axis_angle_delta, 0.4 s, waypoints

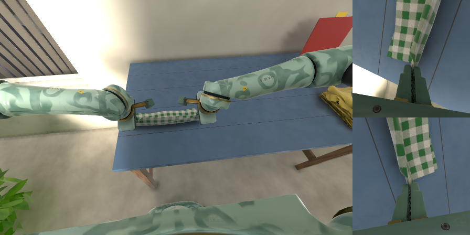R 472 -144 73, 37 0 -93, 93 -1 37, 2. L 479 125 73, 39 0 -92, -92 1 -39, 3. Base. Head -7 54. Camera 160 -9 509, 58 -7 -81, -12 -99 0

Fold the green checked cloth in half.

right position: -3.0 0.0 -2.6; rotation: 0.15 -0.99 -0.04 1.8; gripper: 0.0
left position: -3.0 0.1 -2.7; rotation: -0.22 -0.97 0.01 1.4; gripper: 0.5
base: 0.0 0.0 0.0
head: 0.1 -0.2
